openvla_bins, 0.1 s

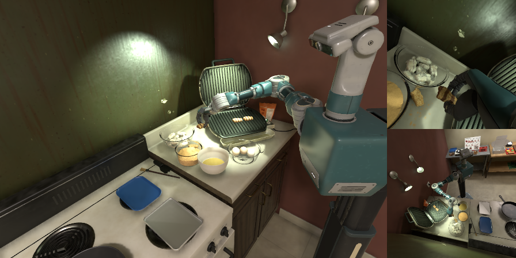R 53 -25 1192, -4 79 61, -58 -51 63, 19, tips 15 30 123, 23 65 125, 6 64 125, -10 43 56, -22 42 51. Base. Camera 714, -7 -87 -49

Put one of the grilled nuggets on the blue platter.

113 135 118 129 121 124 12 128 128 128 128 128 128 128 128 128 128 128 128 128 128 128 128 128 128
